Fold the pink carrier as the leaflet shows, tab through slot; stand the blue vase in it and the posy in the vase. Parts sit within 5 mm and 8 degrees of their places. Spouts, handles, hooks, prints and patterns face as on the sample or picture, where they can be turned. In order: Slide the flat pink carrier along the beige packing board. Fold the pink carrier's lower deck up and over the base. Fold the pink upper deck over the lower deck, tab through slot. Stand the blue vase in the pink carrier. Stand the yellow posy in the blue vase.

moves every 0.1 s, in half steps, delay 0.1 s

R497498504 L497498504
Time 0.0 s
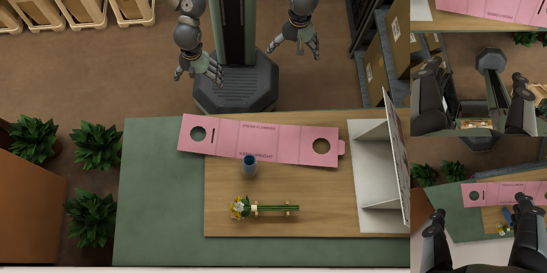C569 R466754399500600501600500491126t500425645i523574647m500574647r477574647e416671456 L543753419500600499400500509126t500576645i523426647m500426647r477426647e600673469

R497496504 L498494502
R498486502e503490496 L498486502e497488495
R500474502e503476496 L497474504e499474496
R499464504e503466496 L497464504e499464496
R497456504e502460498 L499454504e496458497
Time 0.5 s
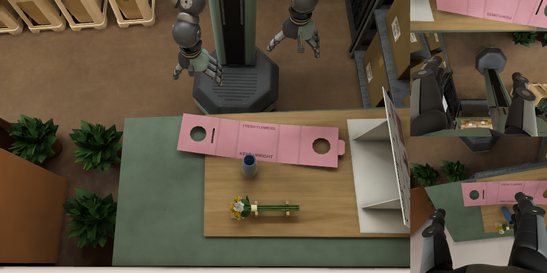C569 R466750399500600501600500491126t500425645i523574647m500574647r477574647e416668457 L543749419500600499400500509126t500576645i523426647m500426647r477426647e600670469

R497446504e506456501 L499446504e494454499
R497446504e506456501 L498446502e494454499
R497456504e504460499 L498456502e496458497
R498458502e503462496 L498458502e497460495
R498460502e503462496 L497460504e499460496
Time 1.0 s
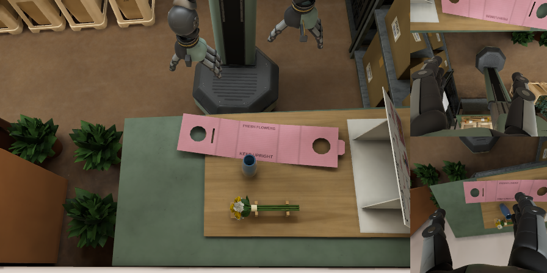C569 R466737399500600501600500491126t500425645i523574647m500574647r477574647e416656457 L543736419500600499400500509126t500576645i523426647m500426647r477426647e599658470

R498460502e503462496 L497460504e499460496
R499458504e503460496 L499458504e497458495
R499458504e503460496 L499456504e497458495
R497456504e502458498 L497454504e496458497
R498456502e502460498 L498458502e497458495
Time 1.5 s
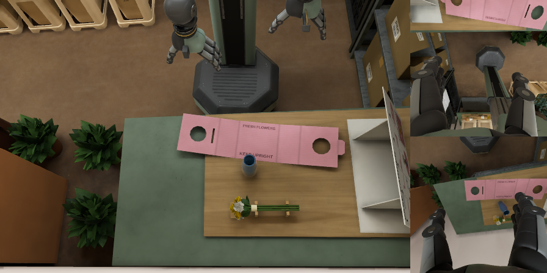C569 R466726399500600501600500491126t500425645i523574647m500574647r477574647e416645457 L543725419500600499400500509126t500576645i523426647m500426647r477426647e599647470

R498458502e503460496 L498458502e497458495
R498458502e503460496 L498456502e497458495
R497456504e502460498 L497456504e497458495
R497458504e503462496 L497460504e497460495
R497466504e501464494 L497466504e499462494
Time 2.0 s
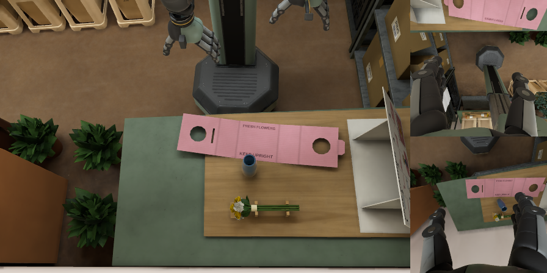C569 R466714399500600501600500491126t500425645i523574647m500574647r477574647e416633457 L543713419500600499400500509126t500576645i523426647m500426647r477426647e599635470

R497478504e499472494 L497476504e499470492
R497490504
L498496502
hold
hold
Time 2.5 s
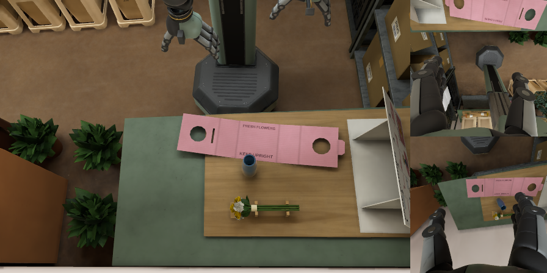C569 R466710399500600501600500491126t500425645i523574647m500574647r477574647e416628456 L543709419500600499400500509126t500576645i523426647m500426647r477426647e600629469

hold
hold
B505500509
B515501525
B526502542
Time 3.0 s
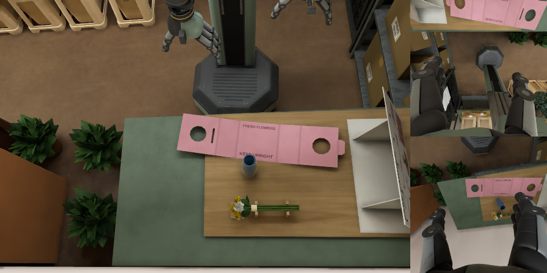C569 R468710398500600500600500493126t500425645i523574647m500574647r477574647e416628455 L545709419500600499400500507126t500576645i523426647m500426647r477426647e600629469

B534503554
B538503561
B538503563
B535503558
B527503545
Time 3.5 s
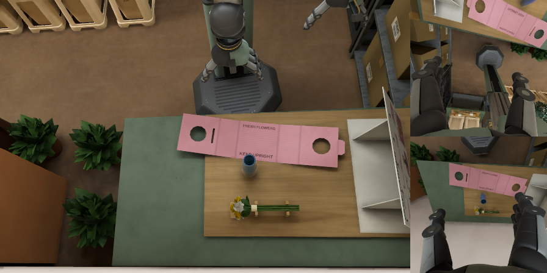C569 R498711375500600501599500515126t500425645i523574647m500574647r477574647e434628424 L569710412500600500401500485126t500576645i523426647m500426647r477426647e610629474

B517502529
hold
hold
hold
hold
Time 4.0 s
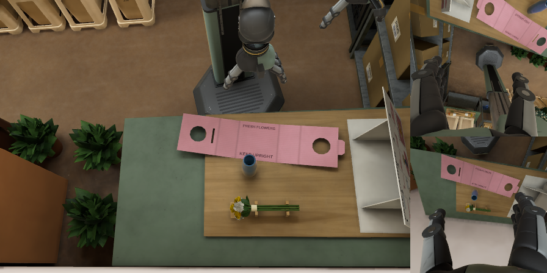C569 R509710372499600500598500522126t500425645i523574647m500574647r477574647e443627411 L576709414500600499402500479126t500576645i523426647m500426647r477426647e615629479

hold
hold
hold
hold
hold
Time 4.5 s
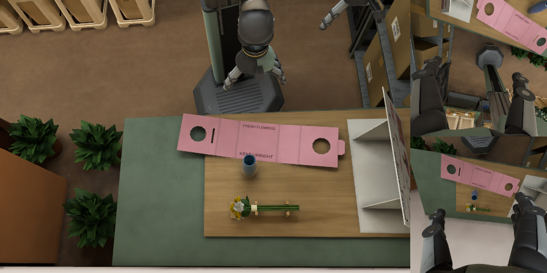C569 R509711371499600501598500521126t500425645i523574647m500574647r477574647e444628411 L577709413500600500402500479126t500576645i523426647m500426647r477426647e615629478

hold
R485520490507500486500t500502500i500498500m500498500r500498500 L482522487500486504500t500498500i500502500m500502500r500502500
R476542475513500473500t500505500i500495500m500495500r500495500 L472548471501472512500t500494500i500506500m500506500r500506500
R471552464516500468500t500508500i500492500m500492500r500492500 L465558463502466514500t500491500i500509500m500509500r500509500
R469554463517498466500t500510500i500490500m500490500r500490500 L462558464501464512500t500490500i500510500m500510500r500510500
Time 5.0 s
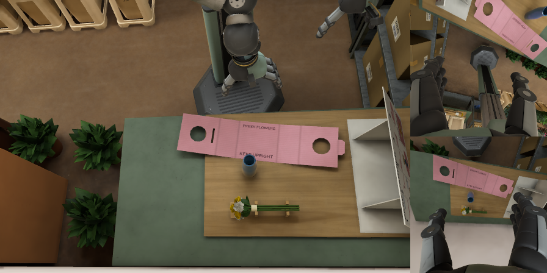C569 R506716368512599507597487521124t500428645i523570647m500570647r477570647e435632407 L573716410495600500406495466124t500572645i523430647m500430647r477430647e616632474

R468556469517498464500t500510500i500489500m500489500r500489500 L465558472501462512500t500490500i500510500m500510500r500510500
R468558474519500460500t500508500i500489500m500489500r500489500 L466560479500462513500t500492500i500510500m500510500r500510500
R467562473522502459500t500507499i500489499m500489499r500489499 L468558480503464512500t500493500i500511500m500511500r500511500e517554455
R466570470523502458500t500506499i500489499m500489499r500489499 L468556480503464512500t500494500i500511500m500511500r500511500e511552454
R464578465524504454500t500506500i500489500m500489500r500489500 L467560475503462512500t500494500i500511500m500511500r500511500
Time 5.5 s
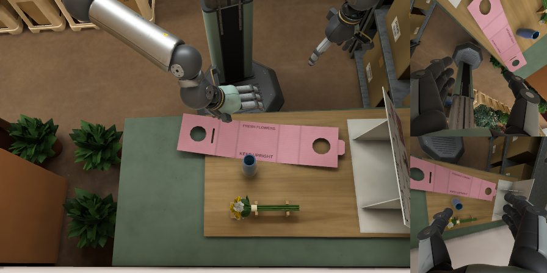C569 R499732359546585525585450515095t500441645i523553647m500553647r477553647e413653398 L563732401484599498425486436095t500559646i523446647m500446647r477446647e620643462

R463580467524504454500t500507499i500489500m500489500r500489500 L467558475504462511500t500493500i500504500m500504500r500504500
R463578471524506456500t500509499i500489500m500489500r500489500 L467556477504462511500t500492499i500504500m500504500r500504500
R465576476523508458500t500510500i500488500m500488500r500488500 L468556480504462511500t500491499i500504500m500504500r500504500
R468572484521508461500t500510500i500488500m500488500r500488500 L471554482505464509500t500499500i500501500m500501500r500501500
R470570488520508463500t500510500i500488500m500488500r500488500 L471554482505464509500t500495500i500505500m500505500r500505500
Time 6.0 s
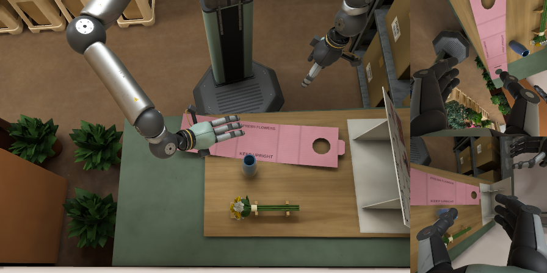C569 R490753350576552538558419496068t500451645i523537646m500537646r477537646e401682395 L554749394475597495454483413077t500550645i523455647m500455647r477455647e621655453

R471570491519508465500t500510500i500488500m500488500r500488500 L471556482505462509500t500501500i500501500m500501500r500501500
R472568493520510468500t500510500i500494500m500494500r500494500 L471554482505462509500t500496500i500501500m500501500r500501500e489536468
R473568500519512469500t500511500i500495500m500495500r500495500 L471554482505462509500t500496500i500502500m500502500r500502500
R474568508518514471500t500512500i500496500m500496500r500496500 L472554484505464507500t500486499i500507499m500507499r500507499
R472568516518516473500t500512500i500497500m500497500r500497500 L472552484505464507500t500498500i500500499m500500499r500500499
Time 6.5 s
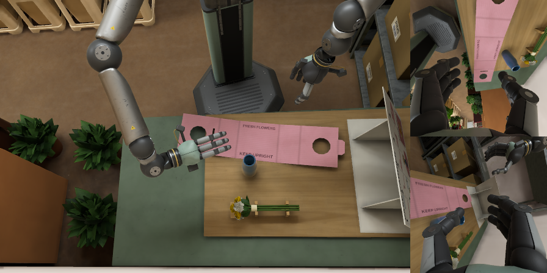C569 R482771348591519537529408475042t500465645i523524646m500524646r477524646e402709397 L546764388470595490489486402071t500547645i523458647m500458647r477458647e619665444

R473570525518518476500t500502500 L472552484505462507500t500499500i500498500m500498500r500498500
R473566533517522479500t500510498i500494499m500494499r500494499 L472550484504462506500t500503500
R475562543515526483500t500502500i500499500m500499500r500499500 L474552485504462506500
R477550547510526489500t500502500 L474552485505462507500
R482542551507526495500t500509498i500497499m500497499r500497499 L473552487506462505500e475538470
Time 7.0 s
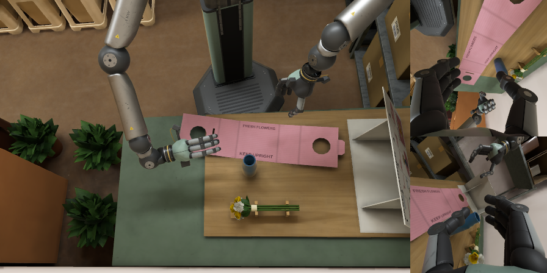C569 R475789355598495518504409458028t500475644i523520646m500520646r477520646e400732408 L538779383468593484525492403069t500544645i523457647m500457647r477457647e615677436

R485532549505524498500t500502500i500502500m500502500r500502500e447536574 L474550485505462504500
R488526548504524500500 L476550486505462504500
R491522547502524501500t500498501i500503501m500503501r500503501 L476552486505462504500
R491518547501524503500 L477548484505462504500
R491518547503522504500 L477550487505462504500
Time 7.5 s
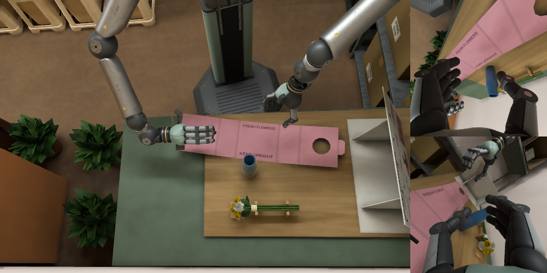C569 R471797367600494495493411455027t500477644i523522646m500522646r477522646e385741430 L531793378471593478558499418069t500544645i523457647m500457647r477457647e608688430

R493516548502524505500 L477550487505462504500
R493514548499524506500 L477550489503462504500
R492512549499526506500 L477548489503462504500e464542483
R493512552500528509500 L479548488503462504500e461540484
R492512554499530511500 L482548487504462502500
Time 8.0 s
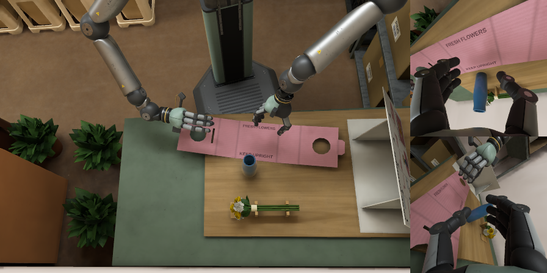C569 R468802379596500472488411456028t500477645i523522647m500522647r477522647e375743451 L524807373476593472583505444069t500544645i523457647m500457647r477457647e600701425

R491512556499532511500 L481550489504462502500
R490512557500534513500 L482548491504462502500
R488514561501538516500 L486546493502464501500
R487514560500540518500e487488563 L489538495502470501500
R486516557501540521500e495494560 L496524498499482502500
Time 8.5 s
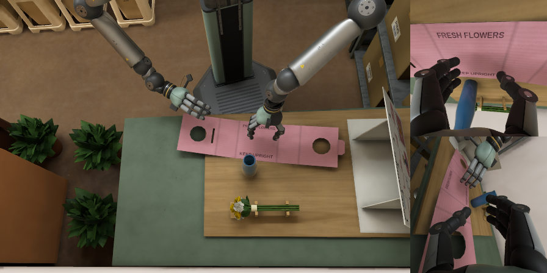C569 R464806393581513443486409460028t500477645i523522647m500522647r477522647e369739470 L519821370485594468597507477069t500544645i523457647m500457647r477457647e589713422

R484516552504542524500 L500508500499492502500
R483518549506544525500
R481522544508542526500 L502498501
R476524535511542528500
R474526525513542528500
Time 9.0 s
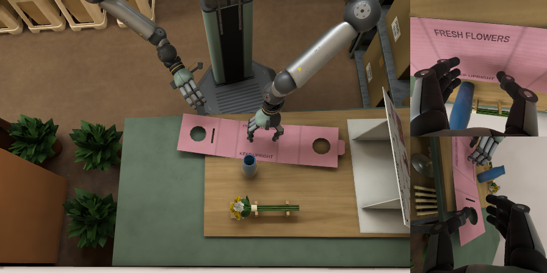C569 R458812405548532418492409459028t500477645i523522647m500522647r477522647e371740488 L519823369486594468598508483069t500544645i523457647m500457647r477457647e587717422

R474528516517540530500
R473530509519538529500
R474528503520534527500
R476526499519530525500
R485516499512518517500
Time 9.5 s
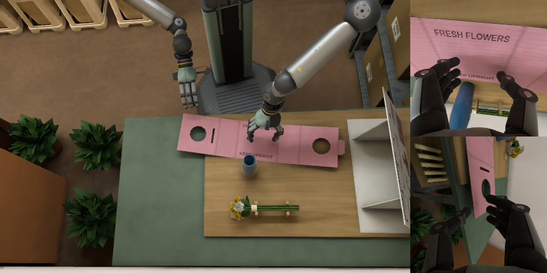C569 R449821407507554416499416446028t500477645i523522647m500522647r477522647e385749503 L519823369486594468598508482069t500544645i523457647m500457647r477457647e587717422

hold
hold
hold
hold
L501498503
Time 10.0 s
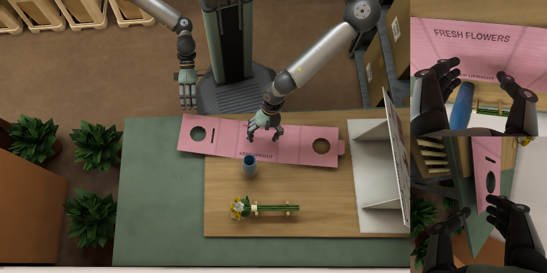C569 R447822407500557418500418443028t500477645i523522647m500522647r477522647e390753505 L519823369486594468598508482069t500544645i523457647m500457647r477457647e587717422

R503496504 L503496504
hold
R503498504 L501498503
hold
hold
R498504495 L501514498
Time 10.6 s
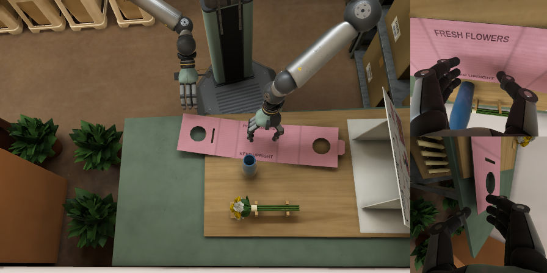C569 R448822408500557418500418443028t500477645i523522647m500522647r477522647e390753505 L519823370486594468598508482069t500544645i523457647m500457647r477457647e587716422

R496510489 L500528496
R497512488500502500500 L499528497
R498512486 L500518500
R497510488 L501510503
R497510488 L501508503
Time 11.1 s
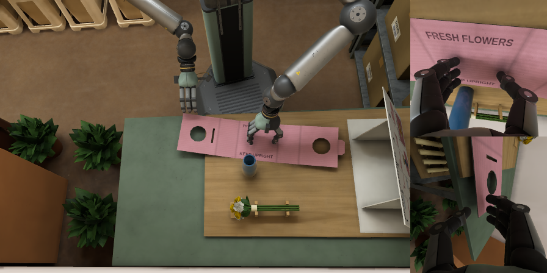C569 R447825404499557418499418443028t500477645i523522647m500522647r477522647e391755504 L519828368486594468598508482069t500544645i523457647m500457647r477457647e585720423

R495506487 L501506503
R497502483
R498500481
R499498479
R499498479
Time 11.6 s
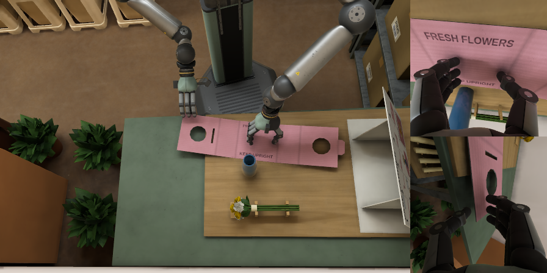C569 R446826400499557418499418443028t500477645i523522647m500522647r477522647e391756501 L519829368486594467598508482069t500544645i523457646m500457647r477457647e585720423

R501498480
R510496485
R522496491t500501500i500498500m500498500r500498500
R529496494500500504500t500505500i500495500m500495500r500495500e524518492
R530496497502500510500i500495500m500495500r500495500 L503506504
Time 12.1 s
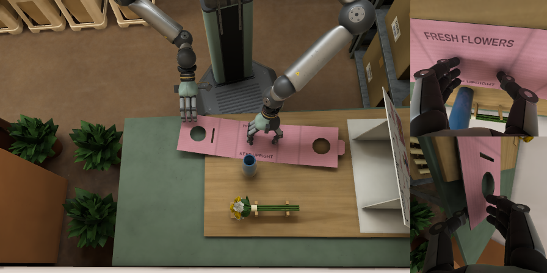C569 R448826395499557418499418443028t500477645i523522647m500522647r477522647e393758498 L519829368487594468598508482070t500545645i523457646m500457647r477457647e585720423

R530496501503500512500i500495500m500495500r500495500 Li500499500
R532496502503500512500t500505500i500495500m500495500r500495500 Li500499501
R532496502502500514500t500505500i500495500m500495500r500495500
R531496500502500514500i500495500m500495500r500495500 Lt500501501
R531498500502500514500t500505500i500495500m500495500r500495500
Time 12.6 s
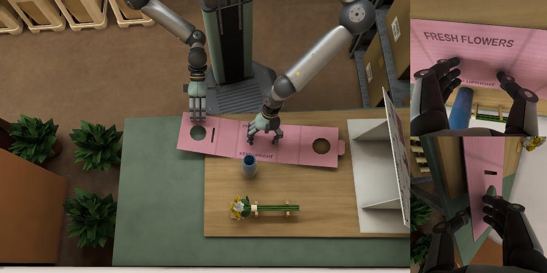C569 R456825395493558419508420441014t500483645i523515647m500515647r477515647e404764498 L519829368486594468598508482069t500544645i523457646m500457647r477457647e585720423

R530498501500500513500t500500501i500495500m500495500r500495500
R529498500501500512500t500499500i500494500m500494500r500494500 Lt500501500
R524498501502500510500i500494500m500494500r500499500
R515496501501500507500t500504498i500499499m500499499r500499499 Li500498500
R508498502t500510497i500499499m500499499r500498499
